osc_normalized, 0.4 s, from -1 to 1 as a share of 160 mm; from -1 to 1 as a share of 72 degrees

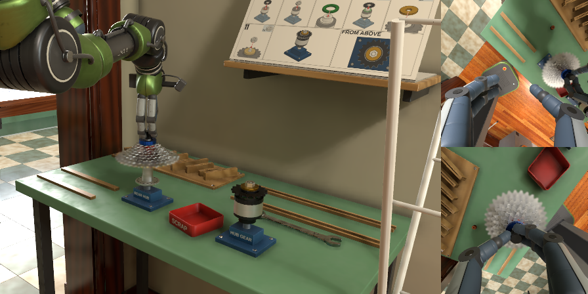R 526 142 170, 0 0 -100, -63 -77 0, 7, tips 0 -13 143, 12 6 145, -12 16 147. L 373 253 285, 0 1 -100, 83 -56 0, 50, tips 0 34 145, 12 -33 147, -12 -33 146. Base. Camera 50 -757 435, 58 76 -28, 80 -60 5

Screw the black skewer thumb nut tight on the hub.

[0.000, 0.000, 0.000, 0.000, 0.000, 0.000, 0.66, 0.000, -0.148, 0.049, 0.000, 0.111, 0.026, 0.000, 0.180, 0.060, 0.000, 0.000, 0.000, 0.000, 0.000, 0.000, 0.19, 0.000, 0.000, 0.000, 0.000, 0.000, 0.000, 0.000, 0.000, 0.000, 0.000, 0.000, 0.000]
